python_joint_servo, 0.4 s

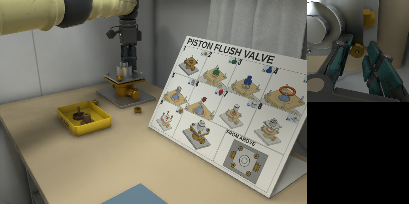R joints 93 -14 76 36 -75 -84 -113, 904 281 110, -1 1 -100, 31 95 1, 30. Torso joints 597. Camera 332 -757 437, 51 77 -38, 83 -55 0
arm.servo_j([1.629, -0.248, 1.323, 0.630, -1.317, -1.462, -1.964])
arm.gripper.move(0.030)
torso.move(0.597)

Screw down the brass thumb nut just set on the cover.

arm.servo_j([1.598, -0.249, 1.390, 0.624, -1.400, -1.486, -2.785])
arm.gripper.move(0.029)
torso.move(0.601)
